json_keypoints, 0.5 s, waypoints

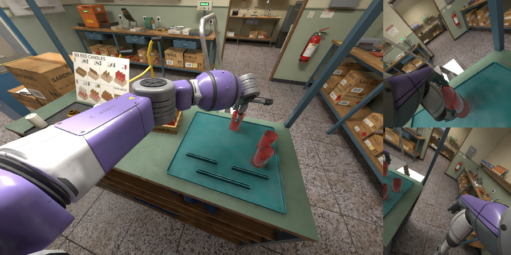R 301 -450 307, 0 0 -100, 97 -25 0, 96, tips 15 -12 123, 21 106 124, 4 106 125, -13 107 122. L 660 -32 104, 0 0 -100, -100 -1 0, 46, tips 15 -15 124, 24 -76 125, 6 -76 125, -10 -40 61. Base. Camera 139 26 509, 66 23 -72, 32 -95 0
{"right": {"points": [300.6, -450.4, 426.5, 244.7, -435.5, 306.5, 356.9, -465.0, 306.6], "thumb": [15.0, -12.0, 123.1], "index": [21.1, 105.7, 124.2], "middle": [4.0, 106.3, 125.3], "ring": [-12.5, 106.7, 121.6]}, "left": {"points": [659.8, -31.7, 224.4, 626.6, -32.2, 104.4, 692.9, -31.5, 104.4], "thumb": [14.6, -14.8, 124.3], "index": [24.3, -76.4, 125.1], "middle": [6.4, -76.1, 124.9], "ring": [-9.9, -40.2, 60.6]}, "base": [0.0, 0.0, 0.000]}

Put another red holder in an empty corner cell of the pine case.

{"right": {"points": [300.3, -450.0, 425.9, 244.3, -435.2, 305.8, 356.5, -464.7, 305.9]}, "left": {"points": [648.9, 69.2, 269.4, 623.2, 63.3, 149.5, 673.8, 74.4, 149.3], "thumb": [16.0, -36.8, 120.3], "index": [22.8, -64.2, 123.2], "middle": [6.3, -64.9, 122.1], "ring": [-9.9, -41.7, 56.9]}}
